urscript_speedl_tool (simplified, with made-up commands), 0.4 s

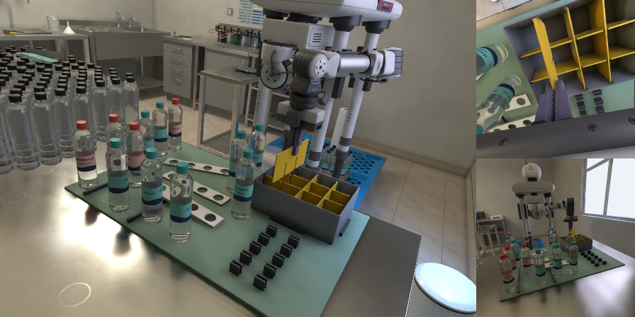R 183 325 765, 0 100 -1, 79 -1 -61, 2. Base. Camera 513, 5 43 90, 99 -11 0

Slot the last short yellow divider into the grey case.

speedl(in_tool([0.028, -0.015, 0.005, 0.00, 0.00, -0.15]), a=5)
rq_move(255)
set_base([0.000, 0.000, 0.000])
